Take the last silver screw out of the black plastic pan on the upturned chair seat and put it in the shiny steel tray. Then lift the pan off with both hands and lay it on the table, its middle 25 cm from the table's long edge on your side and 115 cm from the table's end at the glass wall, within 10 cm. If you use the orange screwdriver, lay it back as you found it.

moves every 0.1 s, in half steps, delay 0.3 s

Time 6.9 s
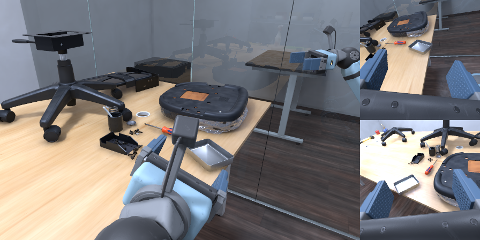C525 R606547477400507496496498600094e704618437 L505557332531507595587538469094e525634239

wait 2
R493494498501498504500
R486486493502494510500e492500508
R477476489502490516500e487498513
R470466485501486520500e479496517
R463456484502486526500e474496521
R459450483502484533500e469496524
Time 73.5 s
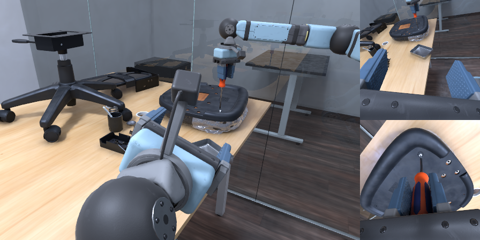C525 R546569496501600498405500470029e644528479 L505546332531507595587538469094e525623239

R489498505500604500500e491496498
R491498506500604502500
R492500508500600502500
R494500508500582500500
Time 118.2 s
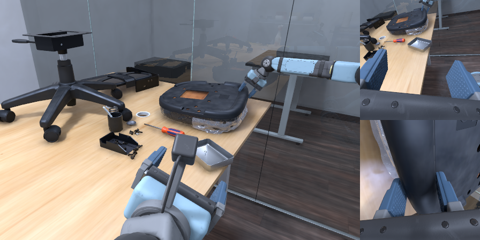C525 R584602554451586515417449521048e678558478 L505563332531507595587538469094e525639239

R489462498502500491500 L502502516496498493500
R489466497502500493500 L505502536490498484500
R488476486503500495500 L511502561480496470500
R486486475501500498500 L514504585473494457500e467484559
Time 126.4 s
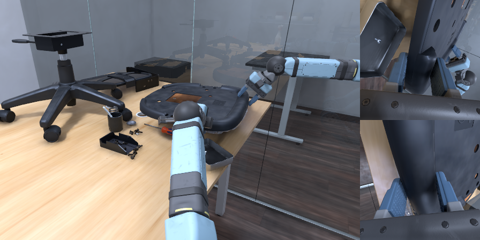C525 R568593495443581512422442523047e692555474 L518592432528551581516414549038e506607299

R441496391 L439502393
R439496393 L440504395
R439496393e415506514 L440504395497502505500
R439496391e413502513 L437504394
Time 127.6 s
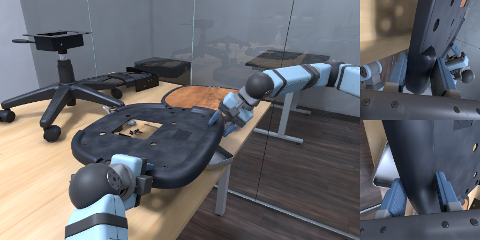C525 R528592425443581512422442523047e632558477 L479592362530550581515413547038e498611237

R435508402e396510451 L434516407
R431520412e405516449 L430528416
R430528422e415520446 L428536425
R429534427e420518443 L428544431
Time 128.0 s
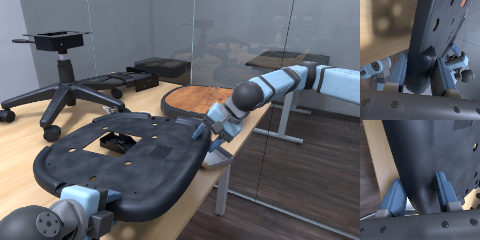C525 R514593402443581512422442523047e606559468 L465593339530549581515413547038e500609222

R428538431500496500500e426522440 L426546433
R433540434e436528441 L430548439
R441542442e445526443 L438550447
R454542454e462536454 L453550458
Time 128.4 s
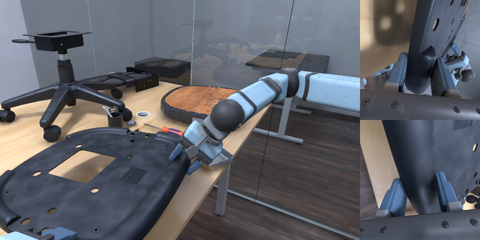C525 R498600386443582512422442522047e587564454 L449600322531549581515413547038e501608216

R467542465e476556461 L466550469
R480538476e491558473 L479546480
R490534484e502556483 L489542488
R496526491e505546488 L495534495
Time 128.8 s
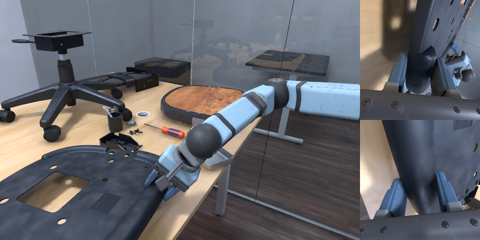C525 R486610374443582512422442523047e578573443 L437610311531549581515413547038e502608215

R501518496e505526497 L498526500
R501508498e505508503 L499518504
R502504500e505502505 L501512504
Re503498503 L501508504
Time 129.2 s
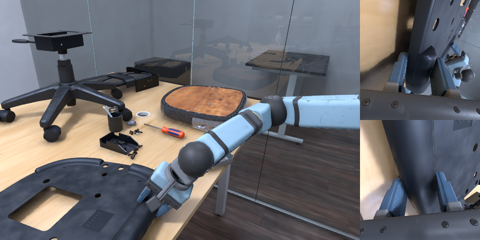C525 R484618371443582512422442523047e578582440 L434618308531550581515413547038e503610215

hold
hold
R500498498501496504510 L499506504496498507510
hold
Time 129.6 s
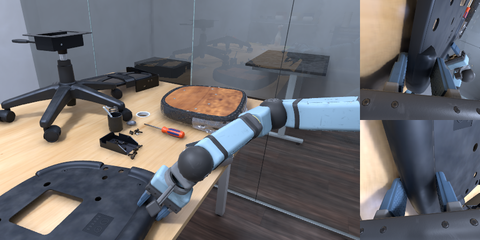C525 R484619371443582512422442523047e578583440 L435619308531549581515413547038e503610215

R498494500500496502514 L501504506494500508512
R491498506 L499504504
R493498506500500500500 L499504502
R500498502 L498504499
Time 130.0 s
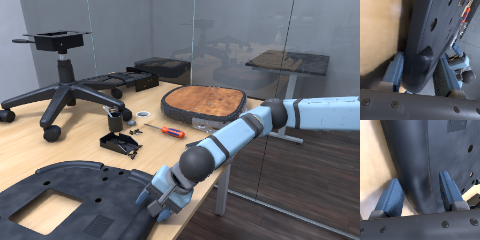C525 R484618371442580511422441521061e578583439 L435618309529551581518414548051e503609215

R508500500 L494504493
R514500499e510512506 L492504485
R518500498500500500503e511520503 L491502480500498500505
R519496495e511520503 L490498476
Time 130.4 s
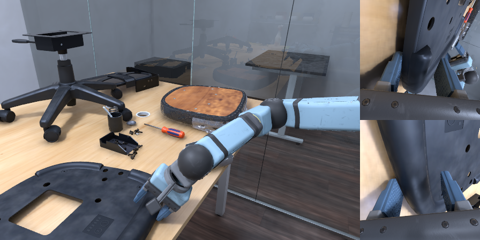C525 R484618371442580511422441521061e578583440 L435618309529552580518415549051e502609215

R521486495500500500506e509512504 L490490474498500500511
R521468495 L490470474
R522448497500500500507 L490450474498500500509
R524430496 L490430478
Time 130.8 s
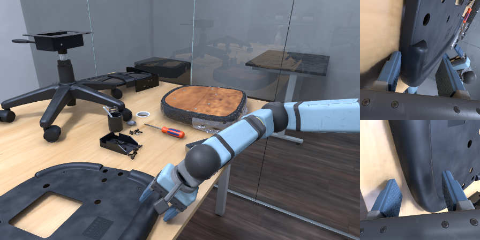C525 R488616371441580511423441521070e580586441 L433616305529552580518415549066e503608213

R524424496500500500503e494462510 L491422480500500502505
R521426495e492458508 L491424480
R517436496 L494438483
R512456497 L497456488
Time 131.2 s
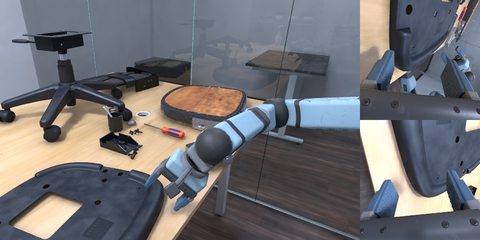C525 R493602370441580511423440522080e580581443 L431603299528553580518415549080e500602210

R506476499 L499476494
L498492499
R500498500
hold
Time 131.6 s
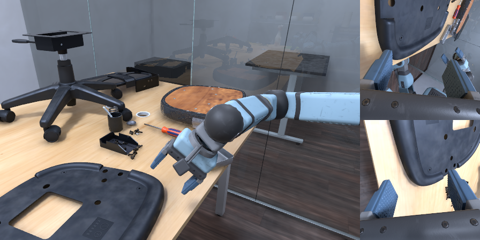C525 R496592369441580511423441522080e579576444 L430592297528553580518415549080e498598209

hold
hold
hold
hold
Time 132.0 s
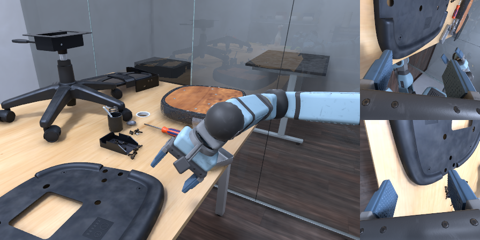C525 R496592369441580511423441521080e579576444 L430592297528552580518415549080e498598209

hold
hold
hold
hold
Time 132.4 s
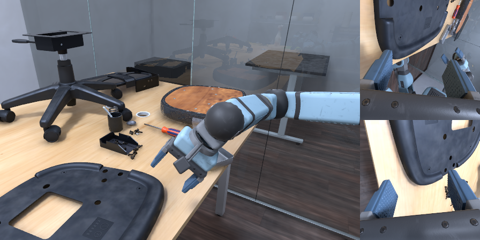C525 R496592369441580511423441521080e579576444 L430592297528552580518415549080e498598209

done
